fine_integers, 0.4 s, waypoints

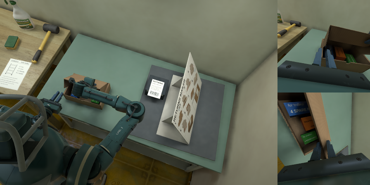R 486 -26 174, 54 -1 -84, 84 -1 54, 19. L 396 160 131, 97 -1 -26, -1 -100 -2, 14. Base. Camera 18 -396 1262, 43 9 -90, 29 -95 5
48623,-2634,17404,19072,18921,5470,1925,39634,15996,13110,-24836,354,-19122,1398,0,0,0

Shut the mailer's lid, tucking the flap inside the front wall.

46276,-2758,14353,18275,18065,6420,5402,39523,22051,13197,-24784,321,-19129,1398,3,3,-1
